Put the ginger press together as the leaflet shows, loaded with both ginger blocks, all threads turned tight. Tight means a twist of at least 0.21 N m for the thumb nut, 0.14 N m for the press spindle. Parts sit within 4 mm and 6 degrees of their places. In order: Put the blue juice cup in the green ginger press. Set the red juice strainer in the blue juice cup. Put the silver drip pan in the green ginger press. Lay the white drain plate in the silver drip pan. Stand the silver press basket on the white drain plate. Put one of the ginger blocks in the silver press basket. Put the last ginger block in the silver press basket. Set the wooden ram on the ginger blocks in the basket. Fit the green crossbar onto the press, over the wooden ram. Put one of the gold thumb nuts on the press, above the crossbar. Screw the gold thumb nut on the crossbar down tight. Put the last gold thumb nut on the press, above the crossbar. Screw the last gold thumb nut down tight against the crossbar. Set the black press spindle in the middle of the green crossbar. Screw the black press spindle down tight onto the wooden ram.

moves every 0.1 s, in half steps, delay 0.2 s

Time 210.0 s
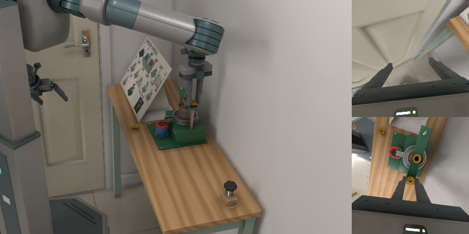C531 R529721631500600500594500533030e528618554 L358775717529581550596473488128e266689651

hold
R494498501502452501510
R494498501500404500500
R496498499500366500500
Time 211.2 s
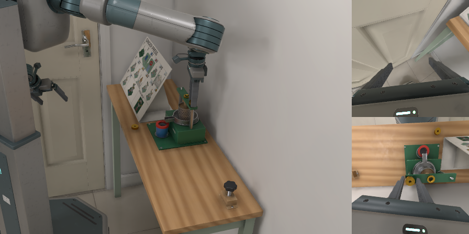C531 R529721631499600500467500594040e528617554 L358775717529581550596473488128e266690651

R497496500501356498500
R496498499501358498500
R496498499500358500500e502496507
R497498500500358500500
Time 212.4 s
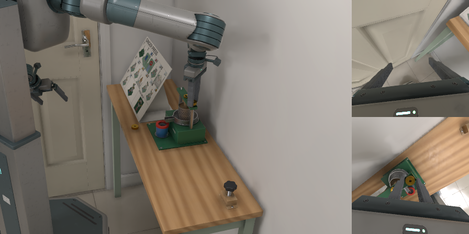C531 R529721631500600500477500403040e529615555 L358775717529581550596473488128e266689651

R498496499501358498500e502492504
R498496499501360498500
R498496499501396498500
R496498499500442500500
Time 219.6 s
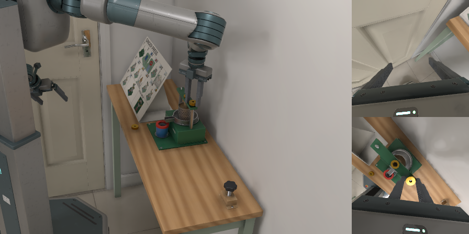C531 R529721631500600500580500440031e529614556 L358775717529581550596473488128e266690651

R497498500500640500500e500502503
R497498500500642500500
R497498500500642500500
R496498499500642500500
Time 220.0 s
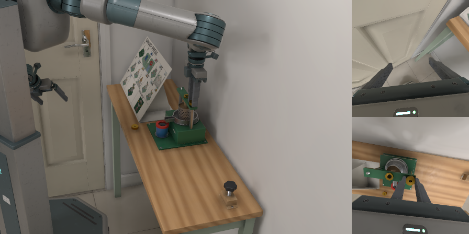C531 R529721631500600500512500401031e529614556 L358775717529581550596473488128e266690651

R496498499500642500500
R496498499500642500500e500502500
R496498499500642500500
R496498499500642500500
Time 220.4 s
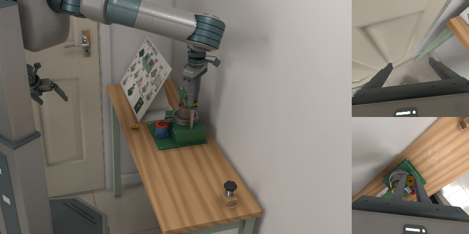C531 R529721631500600500433500426031e528615555 L359775717529581550596473488128e266690651

R496498499500642500500
R496498499500644500500
R496498499500644500500e500502500
R496498499500642500500
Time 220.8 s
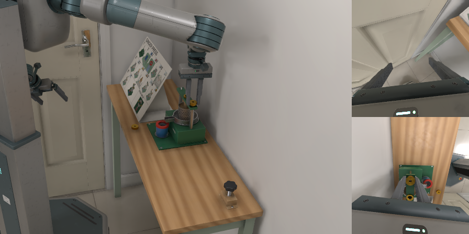C531 R529721631500600500400500502031e528616555 L359775717529581550596473488128e266690651

R494498498500642500500
R494498498502642501500
R494498498502642501500
R494498498502642501500e500498500
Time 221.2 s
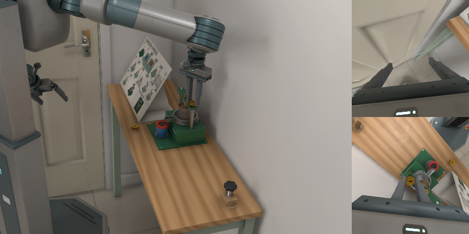C531 R529721631501600500445500583031e528617555 L359775717529581550596473488128e266690651

R494498498500642503500
R494498498500644503500
R493498500502644501500
R494498501500642500500
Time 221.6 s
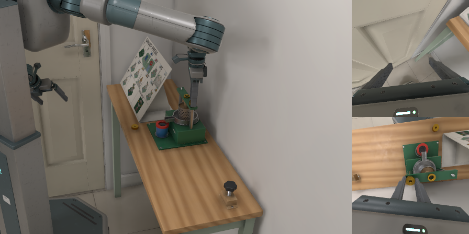C531 R529721631500600500516500599031e528617555 L358775717529581550596473488128e266689651

R494498501500642500500
R494498501502640501500
R494498501502604501500
R494498501502558501500
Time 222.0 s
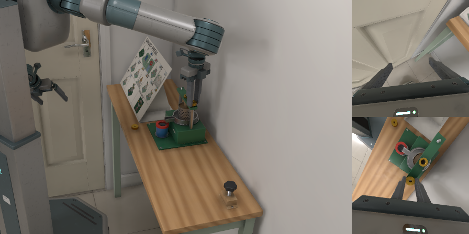C531 R529721631500600500585500553031e528619554 L358775717529581550596473488128e266689651

hold
R494498501500504500500
hold
hold
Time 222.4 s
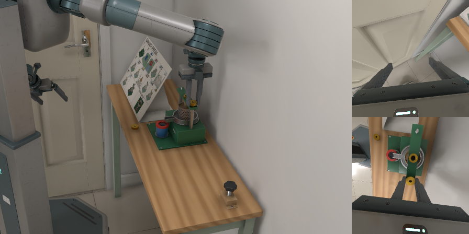C531 R529721631500600500596500529031e527619554 L358775717529581550596473488128e266690651

R494498501500452500510e504490505
R494498501500404500509
R496496499500366500500
R497496500500358500500
R498498499500358500500
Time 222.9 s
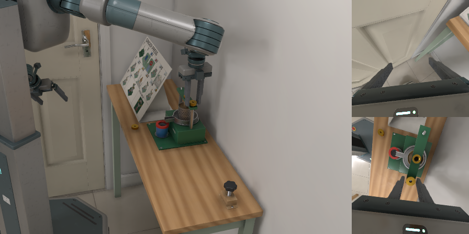C531 R529721631500600500581500559040e528618554 L358775717529581550596473488128e266690651

R498498499500358500500
R498498499500358500500
R497498500500358500500e502494504
R497496500500358500500
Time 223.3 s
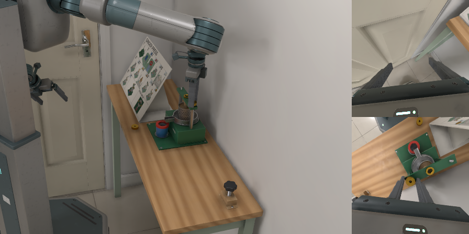C531 R529721631500600500509500600040e528618554 L358775717529581550596473488128e266690651

R497496500501358498500
R498498499501358498500
R498498499500358500500e504490505
R498498499500358500500
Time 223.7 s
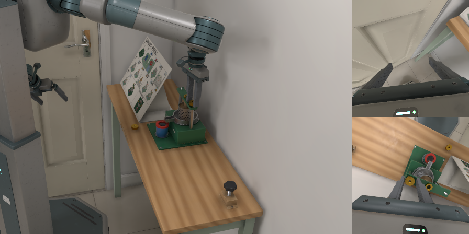C531 R529721631500600500430500572040e528617554 L358775717529581550596473488128e266689651

R497496500500356500500
R497498500501356498500
R496498499501358498500
R497498498501358498500
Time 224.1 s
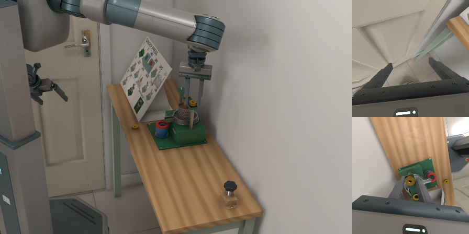C531 R529721631499600500400499494040e528616555 L358775717529581550596473488128e266690651

R497498498500358500500e502494507
R498498499498358499500
R499498502500358500500
R497498500501358498500
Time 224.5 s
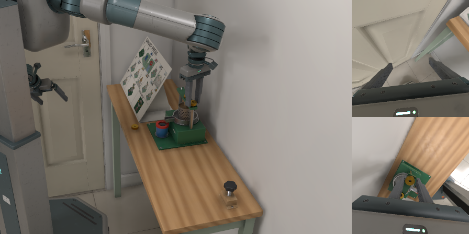C531 R529721631499600500439500421040e529615556 L358775717529581550596473488128e266689651

R497498500501358498500
R497496498501362498500e502492504
R497496498500400500500
R497496500500446500500
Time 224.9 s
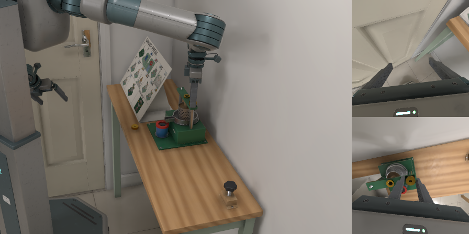C531 R529721631500600500519500402040e529615556 L358775717529581550596473488128e266689651

hold
hold
hold
R498498499500548500483
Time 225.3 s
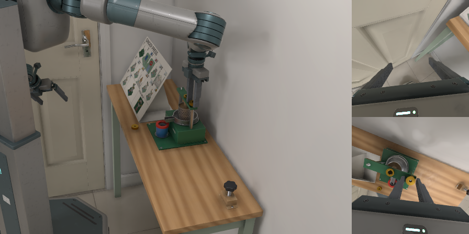C531 R529721631500600500551500414040e529614556 L358775717529581550596473488128e266690651

R498498499500594500500
R498498499500628500500
R497498500500636500500
R497498500500638500500
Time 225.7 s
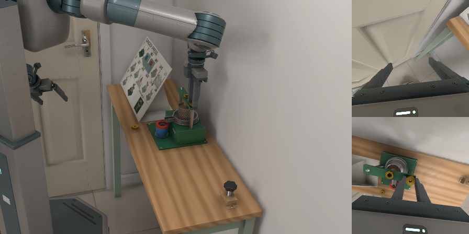C531 R529721631500600500521500402031e529615556 L358775717529581550596473488128e266690651

R496498499500638500500e500500500
R496498499500638500490
R496498499500638500500
R496498499500638500500
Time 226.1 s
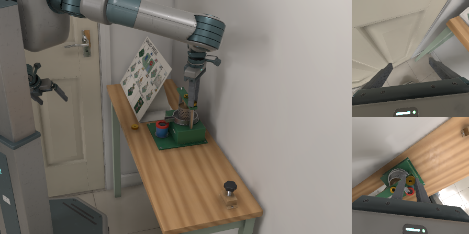C531 R529721631500600500442500418031e529615556 L358775717529581550596473488128e266690651

R496498499500638500500
R496498499500638500500
R496498499500638500500e500502500
R496498499500638500500
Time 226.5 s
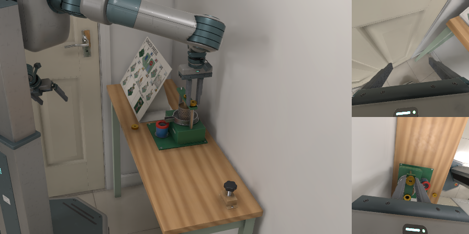C531 R529721631500600500401500487031e528616555 L359775717529581550596473488128e266690651

R494498498500638500500
R494498498500638500500
R494498498500638500500e500500500
R494498498499638502500
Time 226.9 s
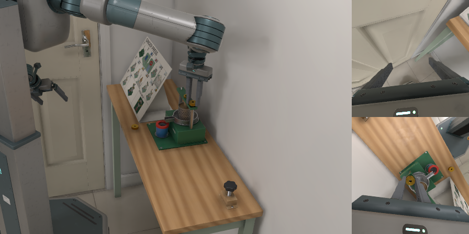C531 R529721631500600500431500572031e528617555 L359775717529581550596473488128e266690651

R494498498500638503500
R494498498502638501500
R496498499500640500500
R498498499500640500500
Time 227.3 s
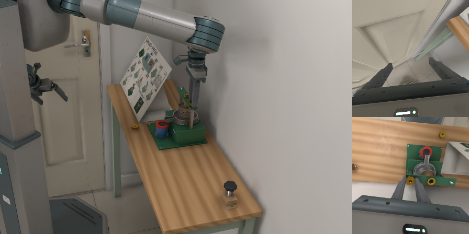C531 R529721631500600500495500600032e528617554 L358775717529581550596473488128e266689651

R498498499500640500500e500500500
R498498499500636500490
R497498498500602500500
R497498498500564500500
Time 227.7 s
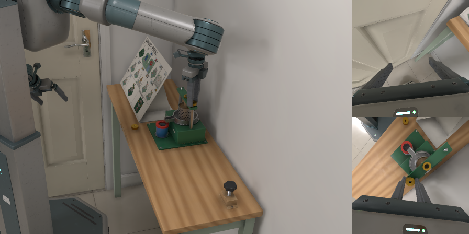C531 R529721631500600500577500563032e528618554 L358775717529581550596473488128e266689651

hold
hold
hold
hold
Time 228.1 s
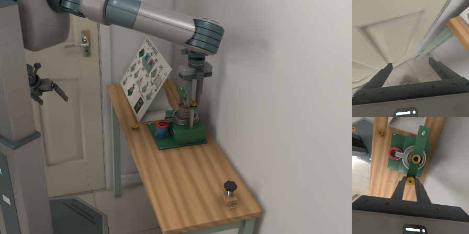C531 R529721631500600500592500540031e528618554 L359775717529581550596473488128e266689651

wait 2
R496498499500510500500
R496498499500518500500
R496498499500518500500
hold
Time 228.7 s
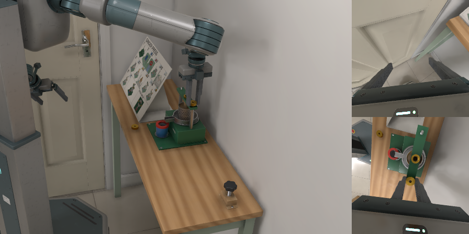C531 R529721631500600500594500535031e528618554 L358775717529581550596473488128e266689651

hold
hold
R497496498500500500526
hold
R497494498
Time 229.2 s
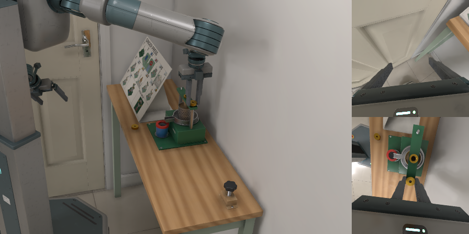C531 R529721631500600500595500531030e528618554 L358775717529581550596473488128e266689651

R497490500
R496472502500494500500
R489456504500482500500
R464454511500450500500
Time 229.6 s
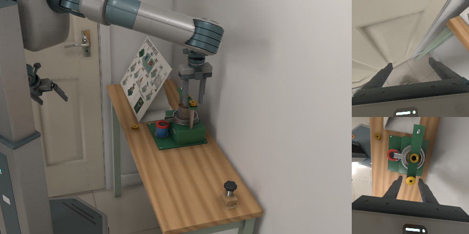C531 R529721631500600500595500531056e527618553 L358775717529581550596473488128e266689651

R437466521500418500500
R418488527498394499500e511506533
R414506529498386499500e512514544
R417518528500384500500e512516551
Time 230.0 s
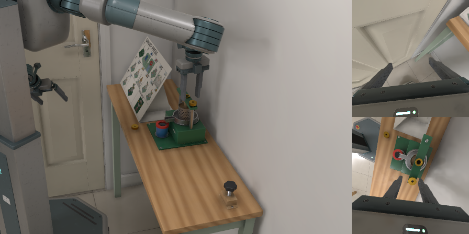C531 R522714633500600501580500560056e528617555 L358775717529581551596473488128e266689651

R421524526500386500500
R422526525500386500500
R426528523500386500500
R429530522499386502500
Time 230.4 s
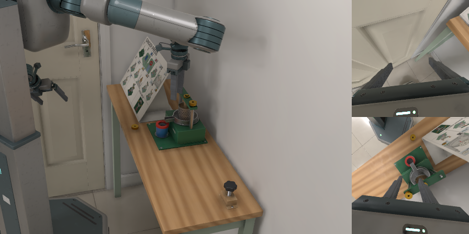C531 R508717638500600500523500597056e530621563 L358775717529581550596473488128e266690651

R431532523499386502500e508522560
R431532523500386500500e507520565
R433532523502386501500
R435536521500386500500
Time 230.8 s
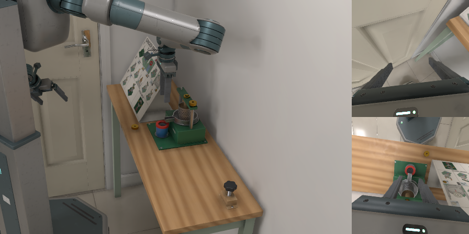C531 R495724643500600500448500585056e531625574 L358775717529581550596473488128e266689651

R436538520500386500500
R436540520500386500500e497524578
R439542519500386500500e496520579
R440546520500386500500e494520582
